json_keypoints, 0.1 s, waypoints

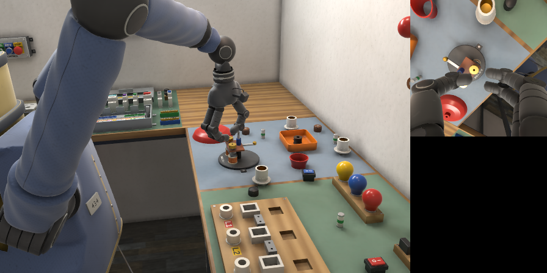R 544 94 102, 5 4 -100, -76 -64 -6, 23, tips 0 -24 158, 15 22 160, -15 22 160. Base. Camera 509 -975 571, -3 92 -40, 100 1 -4
{"arm": {"points": [538.2, 88.8, 222.0, 560.2, 107.5, 103.5, 527.4, 80.0, 100.9], "thumb": [0.0, -23.6, 158.3], "index": [15.2, 21.6, 159.6], "middle": [-15.2, 21.9, 160.2]}, "base": [0.0, 0.0, 0.000]}

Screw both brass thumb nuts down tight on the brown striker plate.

{"arm": {"points": [525.9, 62.4, 216.8, 528.9, 109.2, 104.3, 524.9, 67.4, 95.0], "thumb": [0.0, -23.8, 158.1], "index": [15.2, 21.3, 159.5], "middle": [-15.2, 21.4, 159.3]}, "base": [-0.8, -0.1, 0.000]}
